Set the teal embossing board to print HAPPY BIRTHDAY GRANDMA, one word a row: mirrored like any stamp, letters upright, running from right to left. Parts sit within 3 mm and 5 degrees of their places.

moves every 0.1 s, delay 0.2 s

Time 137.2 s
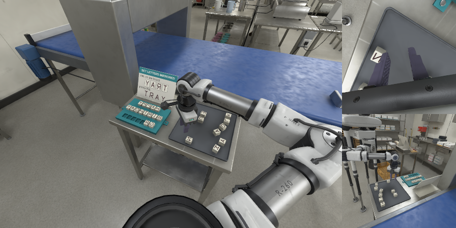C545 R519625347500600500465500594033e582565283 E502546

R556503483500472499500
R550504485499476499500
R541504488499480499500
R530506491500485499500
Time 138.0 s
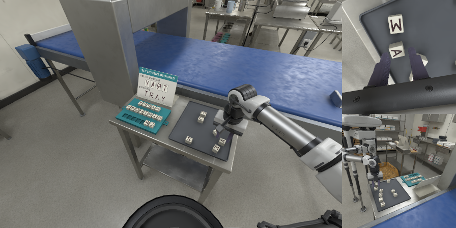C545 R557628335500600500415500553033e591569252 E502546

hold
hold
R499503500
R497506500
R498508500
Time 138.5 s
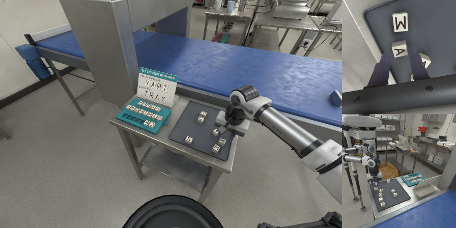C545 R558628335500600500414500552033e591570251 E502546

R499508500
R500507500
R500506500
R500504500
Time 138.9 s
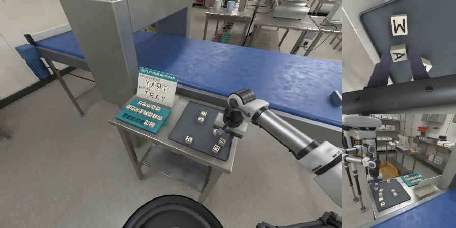C545 R557632335500600500414500552033e591571252 E502546

R500503500
hold
hold
hold
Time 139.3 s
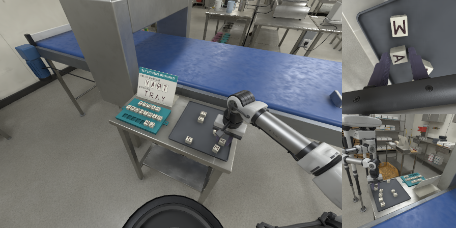C545 R557633335500600500414500552033e591572252 E502546

R500500500500499500467
hold
R500500500500500500500
hold
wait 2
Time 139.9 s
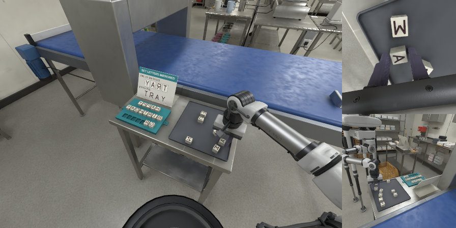C545 R557633335500600500414500551033e591572252 E502546

R500497500
R500492500e500500500
R500487500
R500484500
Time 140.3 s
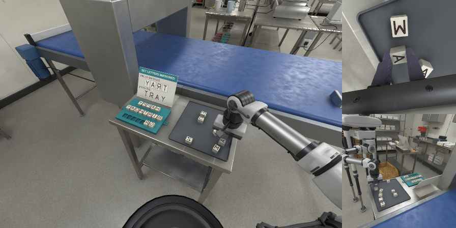C545 R557633335500600500414500551025e591572252 E502546

R496485501500502500500
R488489504500505500500
R477493507500510500500
R467495511500515500500
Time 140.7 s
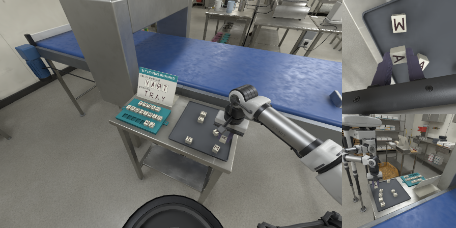C545 R557627335500600500415500552025e591570252 E502546

R456495514500520500500
R446495517500525501500
R440496519500527501500
R439497519500528501500
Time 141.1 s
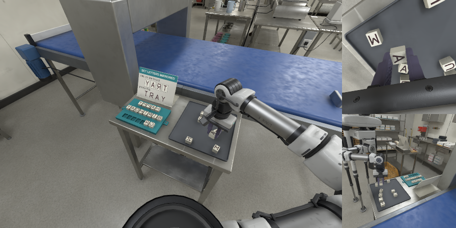C545 R543624340500600500428500569025e589567263 E502546

R439497519500529501500
R439497519501529501500
R439498519501528501500
R440499519500528501500
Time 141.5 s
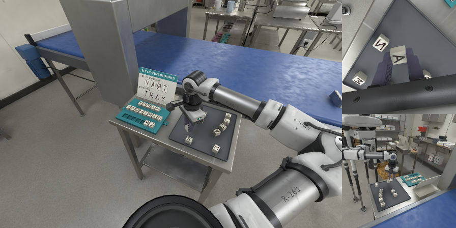C545 R518623348500600499462501593025e581563285 E502546

R440499520500529501500e461498546
R439500520500529500500
R443501517500526500500
R451502515501523501500
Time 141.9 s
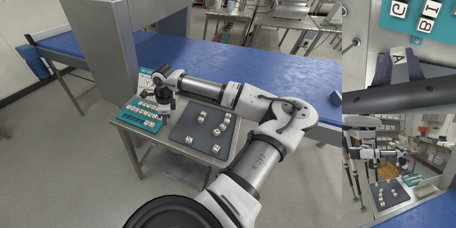C545 R492622357500600500504500600025e565560306 E502546

R463503512501518501500
R474504509501513501500
R484506505500507500500
R494510502500503500500
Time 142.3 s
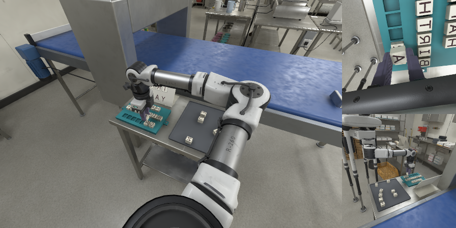C545 R470623364500600500537500593025e549559320 E502546

R499510501
hold
hold
hold
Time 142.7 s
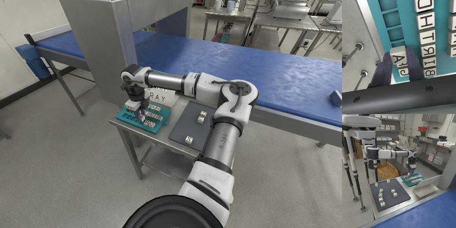C545 R466626365500600500544500590025e545561322 E502546

R501505500
R501510500
R500511500499500500500
R500508500
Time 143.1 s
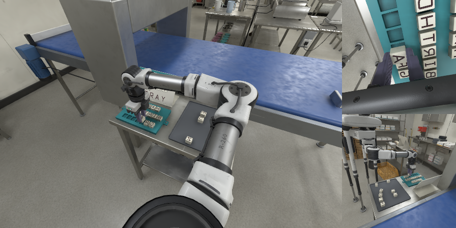C545 R466627365500600500543500590025e545561322 E502546

R500507500
R500506500
R500505500
R500504500
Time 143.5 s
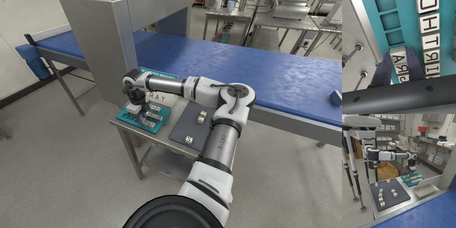C545 R466632365500600499543501590025e545563323 E502546

hold
hold
R500501500500500500510
R500501500500500500508
hold
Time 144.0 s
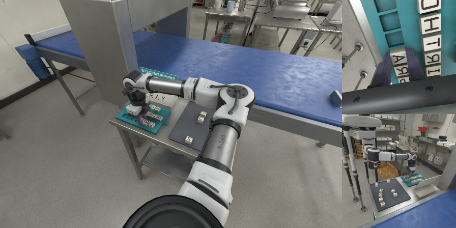C545 R466633365500600499543501590025e545564323 E502546

hold
R500498500
R500492499
R501486499500499500500
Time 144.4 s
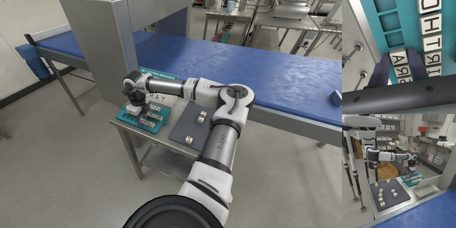C545 R466633365500600499543501590033e545564323 E502546

R506486497500495500500
R514490493500489500500
R524492489500482500500
R532493484500475500500
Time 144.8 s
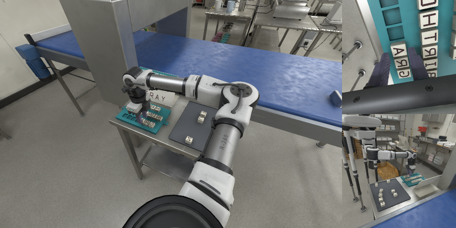C545 R468628364500600499538501592033e546562322 E502546

R542494480500467499500
R548495477500462499500
R551497475500460500500
R552499474500459500500
